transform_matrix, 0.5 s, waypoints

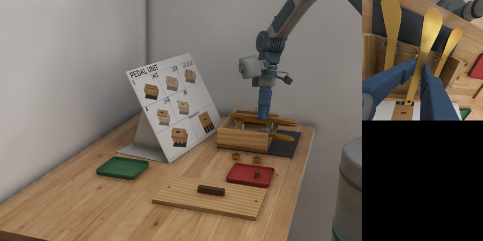R 408 455 88, -20 -1 -98, -98 -6 20, 17. Base. Camera -1160 123 561, 89 35 -30, 38 -93 2
matrix: 0.057 -0.978 -0.199 0.408 -0.998 -0.057 -0.006 0.455 -0.006 0.199 -0.980 0.088; gripper: 0.017
base: 0.000 0.000 0.000

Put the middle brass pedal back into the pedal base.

matrix: 0.057 -0.979 -0.196 0.408 -0.998 -0.056 -0.014 0.452 0.003 0.197 -0.980 0.075; gripper: 0.009
